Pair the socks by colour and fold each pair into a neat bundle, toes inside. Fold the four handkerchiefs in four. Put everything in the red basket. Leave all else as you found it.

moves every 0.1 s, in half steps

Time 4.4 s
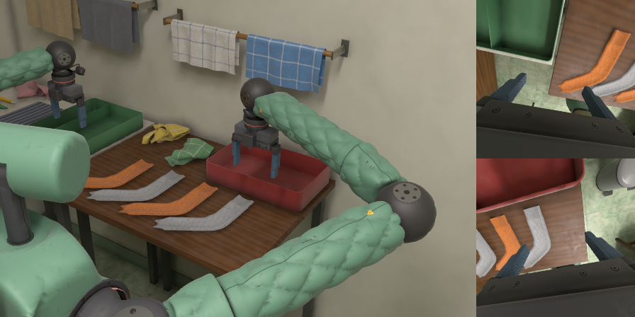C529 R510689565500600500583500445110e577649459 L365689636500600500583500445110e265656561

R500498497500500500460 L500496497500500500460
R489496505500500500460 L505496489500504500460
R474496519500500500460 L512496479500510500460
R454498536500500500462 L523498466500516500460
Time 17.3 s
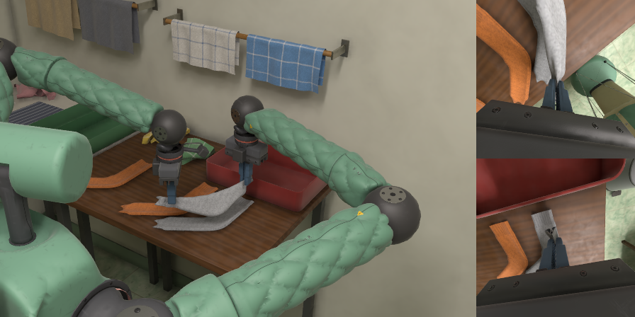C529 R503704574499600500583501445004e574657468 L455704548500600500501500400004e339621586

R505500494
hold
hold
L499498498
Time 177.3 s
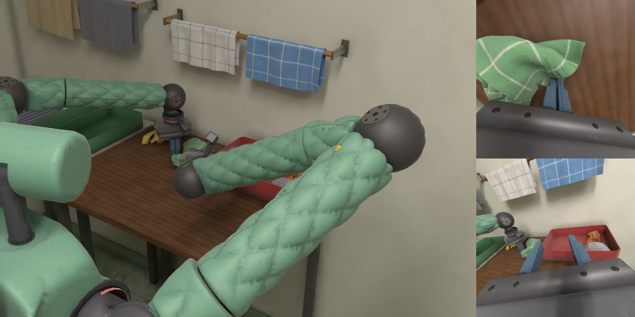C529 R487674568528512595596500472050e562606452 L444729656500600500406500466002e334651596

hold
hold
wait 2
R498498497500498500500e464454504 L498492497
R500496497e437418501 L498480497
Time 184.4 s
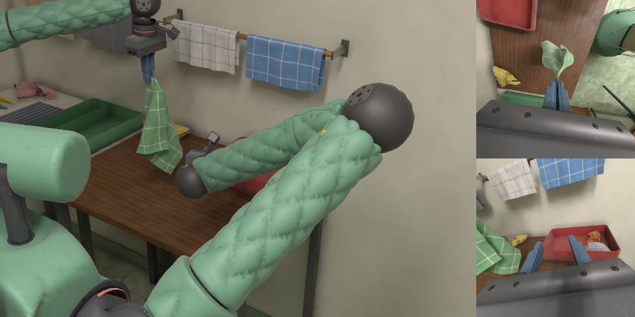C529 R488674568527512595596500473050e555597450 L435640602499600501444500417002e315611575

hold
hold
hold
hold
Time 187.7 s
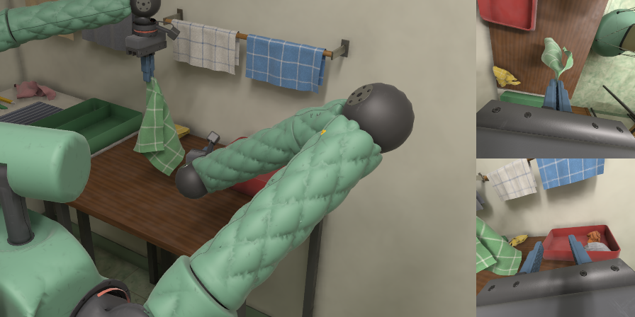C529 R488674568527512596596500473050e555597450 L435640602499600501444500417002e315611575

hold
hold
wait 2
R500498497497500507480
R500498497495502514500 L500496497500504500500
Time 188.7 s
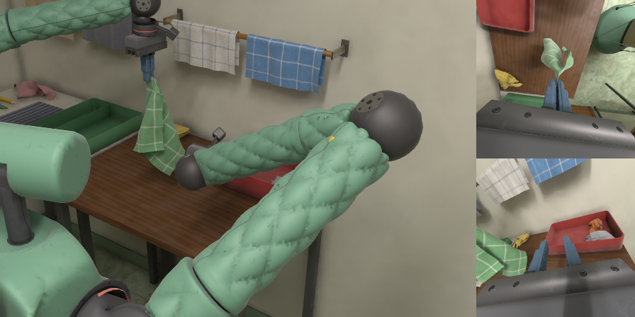C529 R488674568527524593593518468030e558599447 L435639602499600500439500421002e315612575

R496500498489508533500e513514498 L500498497500510500500
R496500498491506531500 L500498497500510500500
R496500498491506531500 L500496497500510500500
R498502497491508531500 L500496497502510499500
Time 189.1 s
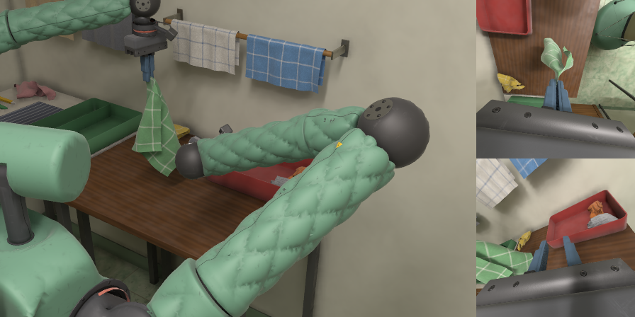C529 R487675568525537590585536462030e561602445 L435639602500600500433500425002e315613576

R495500496490508534500e515518497 L500496497500510500500
R495500496490506534500 L499496496500510500500
R493500497490506534500 L500496497500510500500
R492502496491506531500 L502496496500512500500e510500503
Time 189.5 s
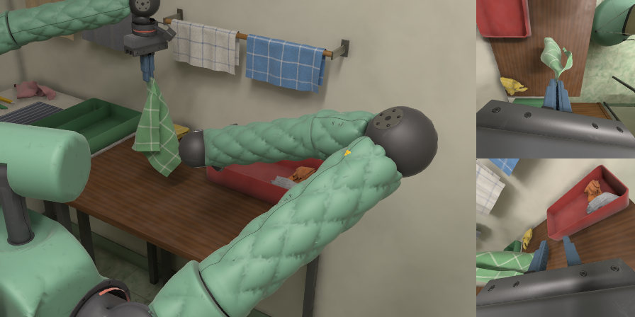C529 R486676568519548585572552454030e564605443 L435639602500600500428500430002e315614576

R492500496491508531500 L502498496500512500500
R493500497491508531500 L499496496500510500500
R493500497492506533500e516524498 L499496496500510500500
R490502497493504535500 L500496497500510500500
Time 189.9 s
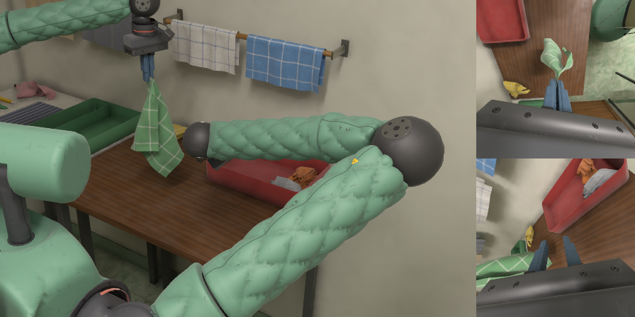C529 R484677568512557581557563447030e567608442 L435639602500600500423500436002e315614576

R489500495493504535500 L500498497501510502500
R489500495495506534500 L500496497501510502500
R489500495495506534500 L502496496500510500500
R486502495496504535500 L500496497502510499500
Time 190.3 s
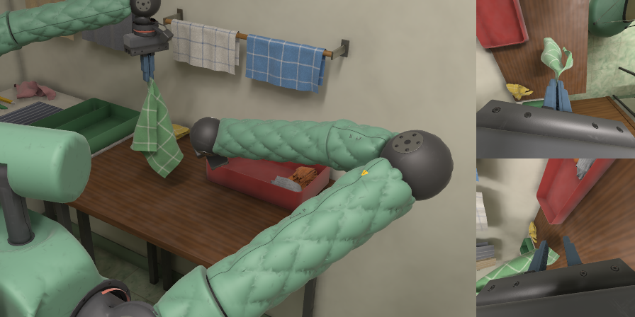C529 R482677567500562578538572442030e571614440 L435639602499600500418500442002e315614577

R486502495495504534500e520536500 L500498497502510499500
R484502495495504534500e517534503 L500496497500510500500
R482502496495504534500e517536503 L499496496498510501500
R484504495495504534500e520542503 L499498496500510500500
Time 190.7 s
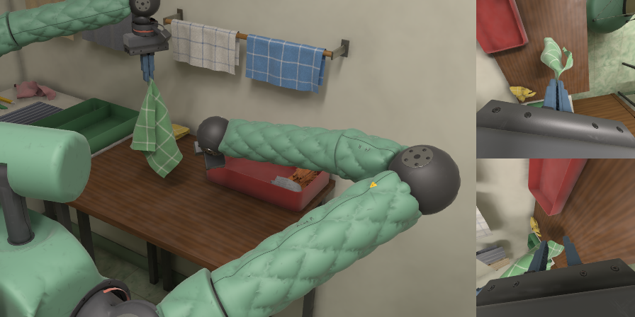C529 R478678567487564576518577438030e575620439 L435639602500600501415500448002e315615577

R485502496496506535500e520542503 L502498496500510500500
R485502496496506535500 L502496496500510500500
R482504496495504534500 L502496496500512500500
R483502497496504532500 L500496497500510500500
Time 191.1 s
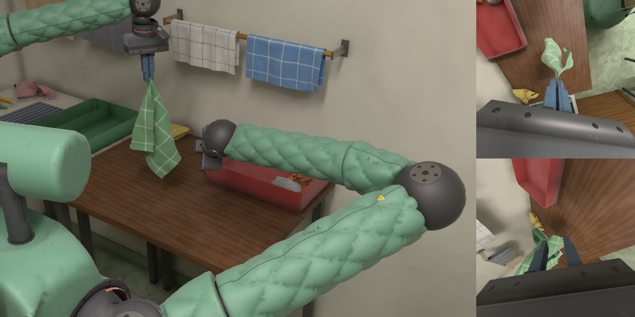C529 R475679566474562574496576435030e579628439 L435640602500600500411500455002e315615577

R483502497495504534500 L500496497500510500500
R484502499495504534500 L500496497500510500500
R483502500493502535500e512540506 L499496496500510500500
R480502500492500533500 L499496496500510500500
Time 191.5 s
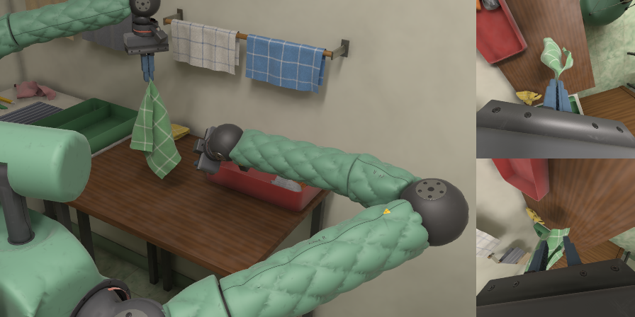C529 R471680567462558572476569432030e582636439 L435639602500600500408500461002e315616578

R480500500491498531500 L500496497500510500500
R481502501489498533500 L500496497500510500500
R481502501489498533500 L502498496500510500500
R480500502489498533500 L502498496500510500500e512500503
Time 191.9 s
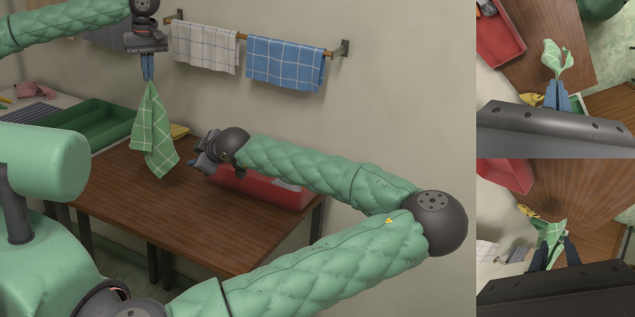C529 R468681568450553568464558427030e583643440 L435639602500600500406500467002e315617578

R477500502489496533500e505542516 L500498497500510500500
R478502504489496533500 L499496496500510500500
R478500504489498533500 L499496496501508502500
R476502505489498533500 L500496497501508502500
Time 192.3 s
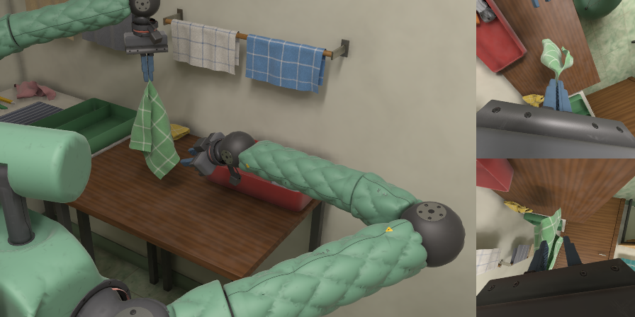C529 R463682569437546563454543422030e584651443 L435640602500600500403500474002e315617578

R476502505489498533500 L502496496500510500500
R477502506489498533500 L500496497500510500500
R476500508489498533500 L500496497502510499500
R473500507489498533500 L500496497502510499500
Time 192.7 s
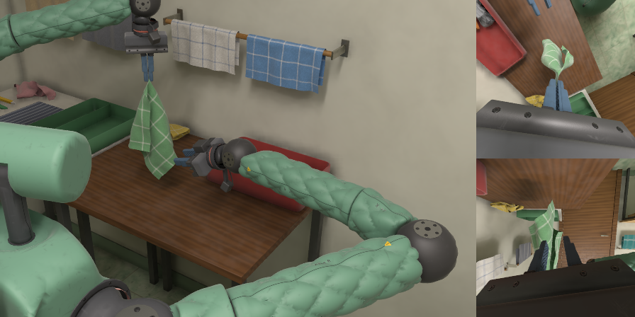C529 R458683571426533558446522418030e585664447 L435639602500600501402500481002e315617578

R473500507490498534500 L499496496500510500500
R477500506491498531500 L499498496500508500500
R482500506492498526500 L502498496500508500500
R485498503494498519500 L502496496500506500500
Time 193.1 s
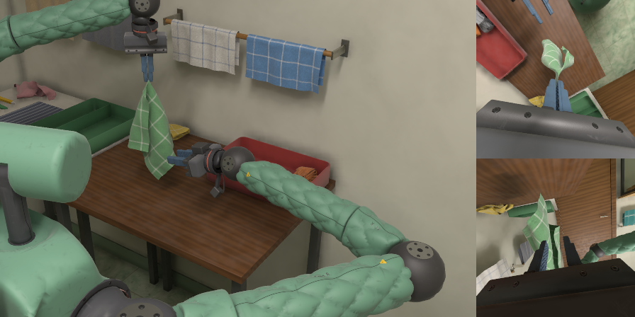C529 R453683573419521555445503417030e584680451 L435640602500600501401500488002e315618579

R491498501498500511500
hold
hold
hold
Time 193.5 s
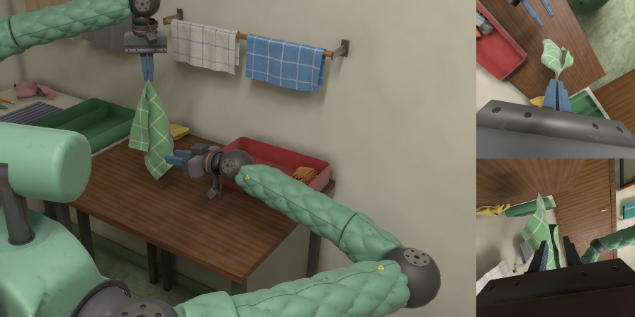C529 R452683574418517554445500417030e583684452 L435639602500600500401500489002e315618579

hold
hold
hold
hold
hold
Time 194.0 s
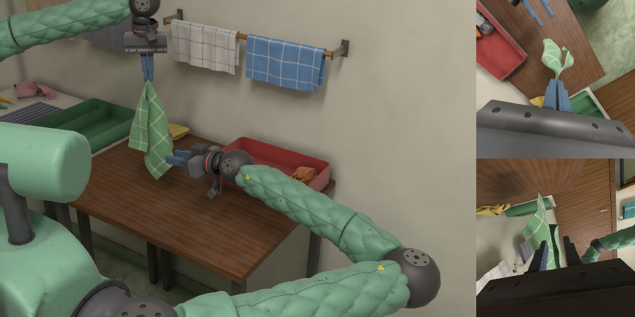C529 R452684574418517554445500417030e583684452 L435639602500600500401500489002e315618579

R488496504500500500494
R475496510
R461496518
R454498526
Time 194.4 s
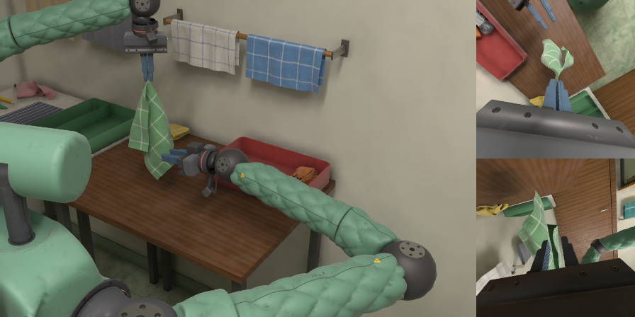C529 R448683576418517554445500416024e581681457 L435639602500600500401500489002e315618579

R453496527
R453496524e473486552
R461496521e476488545 Le512502506
R467498519e477492539
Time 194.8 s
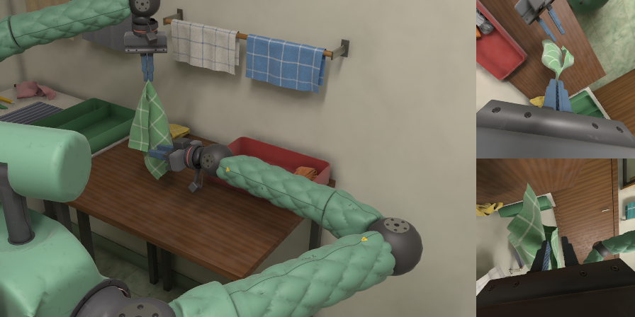C529 R439684582418517554445500416024e576674466 L435639602500600500401500489002e316618579

R468496518500500500500e477500536 Le510500503
R469500515e477506536
R471496514e481502531
R475502513e483506527
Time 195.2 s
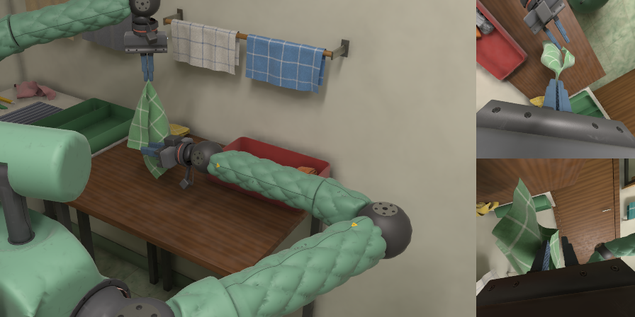C529 R433684586418517554445500416024e572669473 L435639602500600501401500489002e315617578

R478502511
R481500508
R486500505
R490500503
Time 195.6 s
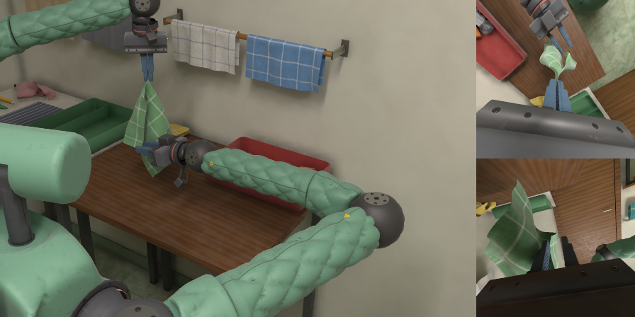C529 R428685589418517554445500416024e569666477 L435639602500600500401500489002e316618578

R494498499
hold
hold
hold
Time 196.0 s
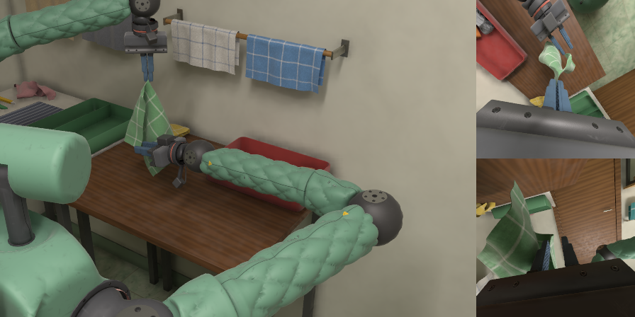C529 R428685589418517554445500416024e569665477 L435639602500600500401500489002e316618578

hold
hold
hold
hold
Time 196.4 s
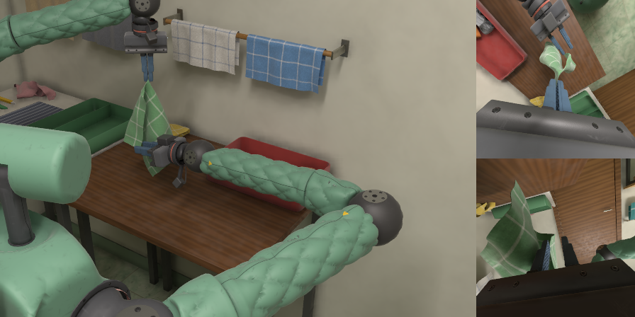C529 R428685589418517554445500416024e569665477 L435639602500600500401500489002e316618578

hold
hold
hold
R499496496500500500493
hold
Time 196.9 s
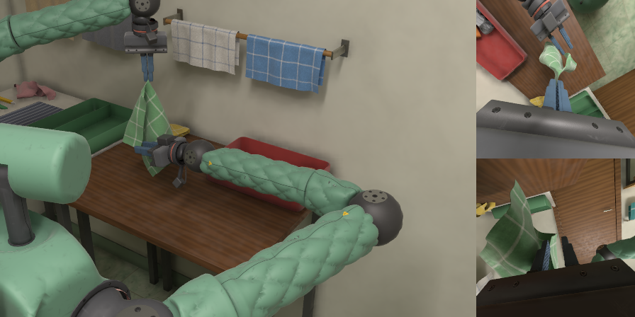C529 R428685589418517554445499416024e569665477 L435639602500600500401500489002e316618578

hold
R499498498500500500493
hold
R499496496500500500496
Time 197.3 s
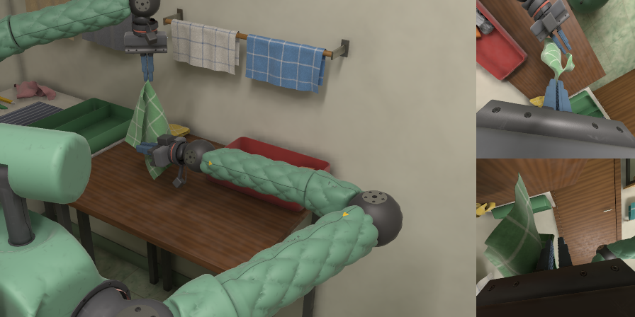C529 R428685589418517554445499416003e568666477 L435639602500600500401500489002e316618578

R499496496
R499496496502500499497
hold
hold
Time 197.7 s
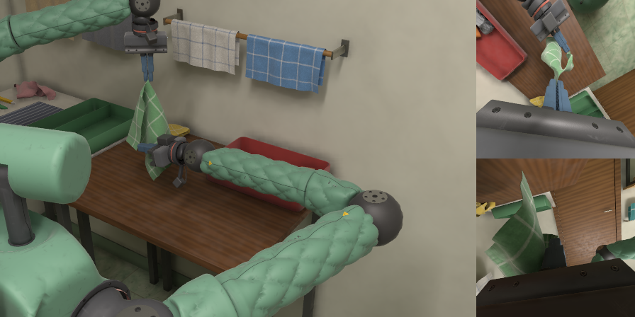C529 R428685589418518554445500416000e569665477 L435639602500600500401500489002e316618578

hold
hold
hold
hold
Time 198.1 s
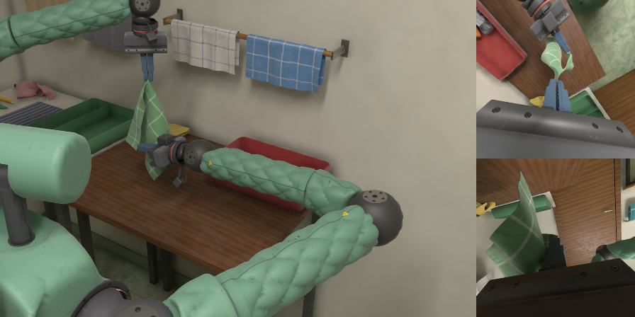C529 R428685589418518554445500416000e569665477 L435639602500600500401500489002e316618578

hold
hold
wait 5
R501496492500500500522
R502496486
